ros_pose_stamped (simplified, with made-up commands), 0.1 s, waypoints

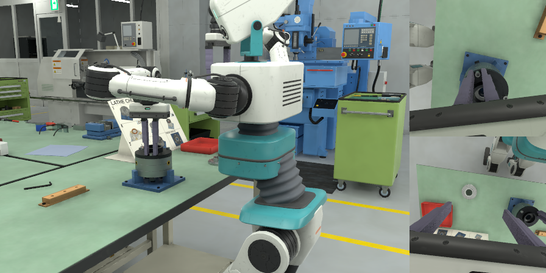R 325 -259 1172, 0 0 -100, 0 100 0, 128. L 393 102 932, 0 0 -100, 93 36 0, 19. Base. Camera -457 1191 1256, 49 -85 -20, -86 -50 0
right_pose: {position: {x: 0.3253, y: -0.2595, z: 1.1721}, orientation: {x: 0.000, y: 1.000, z: 0.000, w: 0.000}}
right_gripper: {position: 0.1280}
left_pose: {position: {x: 0.3929, y: 0.1016, z: 0.9320}, orientation: {x: -0.567, y: -0.824, z: 0.001, w: 0.000}}
left_gripper: {position: 0.0189}
base: {forward: 0.0000, left: 0.0000, turn_left: 0.000}

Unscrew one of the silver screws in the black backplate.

right_pose: {position: {x: 0.3254, y: -0.2593, z: 1.1718}, orientation: {x: 0.000, y: 1.000, z: 0.000, w: 0.000}}
left_pose: {position: {x: 0.3929, y: 0.1016, z: 0.9300}, orientation: {x: -0.566, y: -0.824, z: 0.000, w: 0.000}}
left_gripper: {position: 0.0000}
base: {forward: -0.0001, left: 0.0000, turn_left: 0.000}
